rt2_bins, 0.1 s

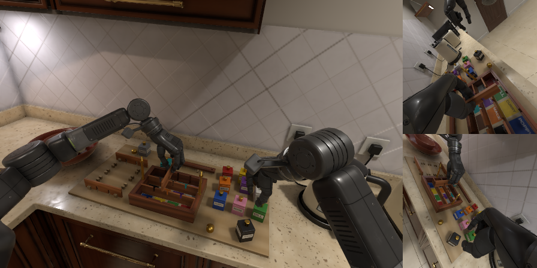R 444 -278 222, 0 1 -100, 86 50 0, 16, tips 15 25 124, 15 68 126, 6 43 75, -10 40 66, -21 39 60. L 565 -6 133, 1 -5 -100, -4 100 -5, 3, tips 14 -38 123, 20 -55 125, 6 -55 124, -10 -40 66, -21 -39 60. Base. Camera 46 -227 588, 85 20 -49, 28 -96 8

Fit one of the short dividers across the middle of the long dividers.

0 128 128 128 128 128 128 215 128 128 128 128 128 128 128 128 128 128 128 128 128 128 128 127 127 124 128 129 127 255 128 128 128 128 128 128 128 128 128 128 128 128 128 128 128 128 128 128
